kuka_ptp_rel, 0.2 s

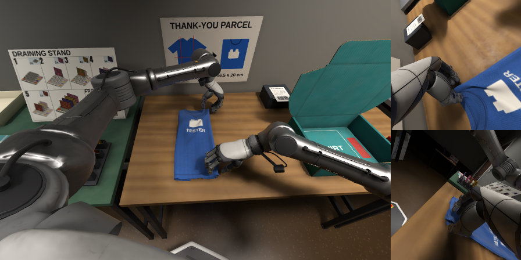R joints 56 40 -67 119 100 -47 -42, 422 65 836, -14 30 -94, -40 86 33, 33, tips 15 26 134, 25 75 135, 7 75 135, -11 76 131. L joints 65 42 -59 78 81 -74 -20, 726 202 836, -14 30 -94, -40 85 33, 31, tips 15 -27 134, 24 -75 135, 7 -75 135, -11 -75 131. Torso joints 670. Base. Head 22 48. Camera 130 30 1367, 62 25 -75, 37 -93 0

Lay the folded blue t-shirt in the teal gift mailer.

R: PTP_REL {A1 2.67, A2 0.87, A3 -0.68, A4 1.96, A5 -2.45, A6 -1.26, A7 4.44}
R: GRIP(37.3)
R: SET_thumb({thumb_x -1.2, thumb_y -2.4, thumb_z 0.0})
R: SET_index({index_x 0.0, index_y 1.7, index_z 0.0})
R: SET_middle({middle_x 0.0, middle_y 2.7, middle_z 0.0})
R: SET_ring({ring_x 0.0, ring_y 2.7, ring_z 0.0})
L: PTP_REL {A1 -0.67, A2 1.49, A3 1.95, A4 2.27, A5 0.80, A6 1.57, A7 -0.11}
L: GRIP(36.0)
L: SET_thumb({thumb_x -1.1, thumb_y 2.7, thumb_z 0.0})
L: SET_index({index_x 0.0, index_y -1.1, index_z 0.0})
L: SET_middle({middle_x 0.0, middle_y -1.1, middle_z 0.0})
L: SET_ring({ring_x 0.0, ring_y -1.1, ring_z 0.0})
